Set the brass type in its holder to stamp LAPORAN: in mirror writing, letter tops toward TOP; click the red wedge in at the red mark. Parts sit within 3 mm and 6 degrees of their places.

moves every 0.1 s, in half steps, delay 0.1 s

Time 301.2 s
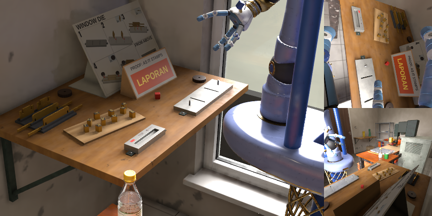C527 R546657685423554467456492589142t500418647i571541647m429541647e602581637

hold
B502504500
B508516500
B515529500
B521539500
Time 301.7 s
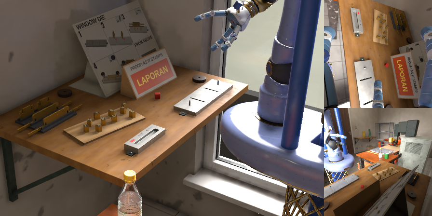C527 R541657684422554467456492589142t500418647i571541647m429541647e599581635

B523544500
B523544500
B519538500
B513526500
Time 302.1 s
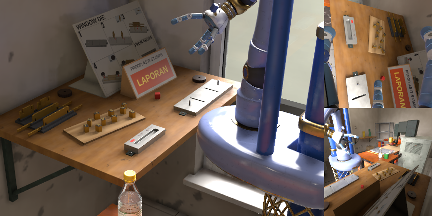C527 R521657675423554467456492589142t500418647i571541647m429541647e580581627

B506511500
hold
hold
hold
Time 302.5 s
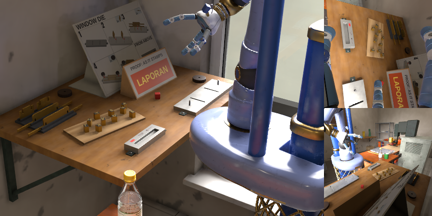C527 R517657673423554467456492589142t500418647i571541647m429541647e574581624

hold
hold
hold
R500508500e500508500
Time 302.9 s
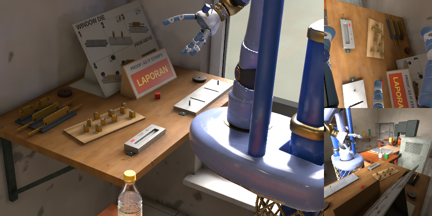C527 R517657673423554467456492589142t500418647i571541647m429541647e574581624

R500520500e500520500
R500532500e500534500
R500544500e499540503
R500552500e498542505
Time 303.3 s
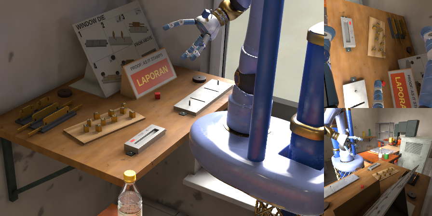C527 R517662673423554467456492589142t500418647i571541647m429541647e574585625

R500548500e500542504
R500542500e500542500
R500540500e499542498
R500542500e500542500
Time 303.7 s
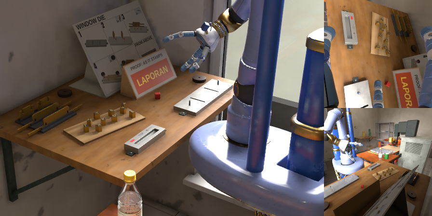C527 R517673673423554467456492589142t500418647i571541647m429541647e573594625

R500540500e502542499
R500540500e502542499
R500540500e500542500
R500540500e500542500
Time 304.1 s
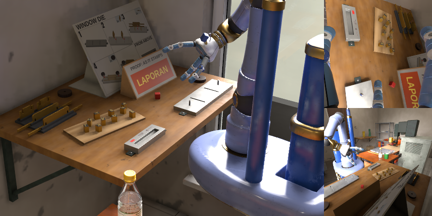C527 R517682673423554467456492589142t500418647i571541647m429541647e574604625

R500536500e501542497
R500528500e500542491
R500514500e501526493
hold
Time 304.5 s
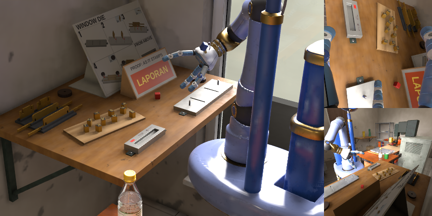C527 R517689673423554467456492589142t500418647i571541647m429541647e574613625

hold
hold
hold
R498500501498498496500t500504500i497498500m503498500
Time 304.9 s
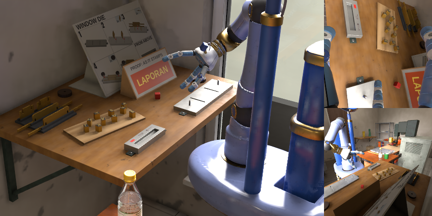C527 R517689673423554467456492589142t500418647i571541647m429541647e574614624

R494500501494494492500t500509500i492495500m508495500
R486500503490488485500t500512500i490494500m510494500
R479500504486484478500t500510500i491495500m509495500
R472500503485480465500t500507500i491495500m509495500
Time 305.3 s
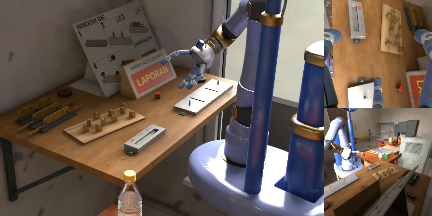C527 R515689673430558459450501587126t500429647i561535647m439535647e573614628

R463500503484476454500t500505500i491495500m509495500
R449504506488476445500t500505500i491495500m509495500
R437508505493478438500t500506500i491495500m509495500
R428508500502482436500t500507500i491495500m509495500
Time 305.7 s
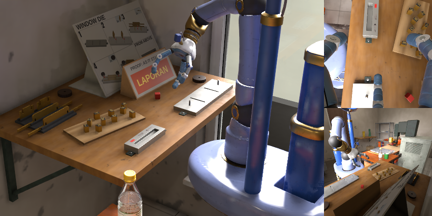C527 R507690674463573442442530575105t500437647i551529647m449529647e567614641

R422510497510486436500t500508500i491495500m509494500
R414512490523492439500t500508500i490494500m510494500
R406514482532496444500t500508500i490494500m510494500
R401514472540502451500t500508500i490494500m511494500
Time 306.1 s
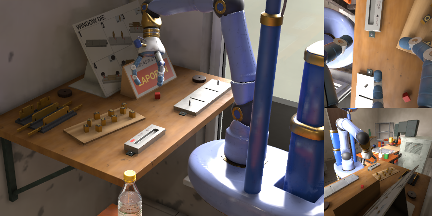C527 R490693673508586450454548575081t500446647i540523647m460523647e551619656

R396516463546506459500t500508500i489494500m511494500
R393518453550510466500t500511500i489494500m511494500
R392522442554514473500t500512499i489494499m511494499
R396526432556518483500t500513499i495497499m506497499
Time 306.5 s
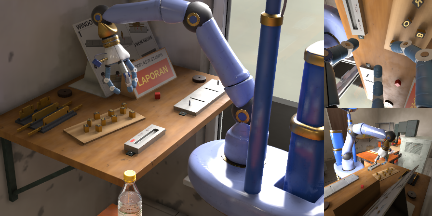C527 R468697666534592479472531591054t500458647i527516647m473516647e528630657

R400530427556522492500t500513500i496497500m504498500
R414536431551526499500t500511500m502499500
R429542439542526503500t500504499i490494497m510494497
R445542458531524504500t500501500i499500500m501499500
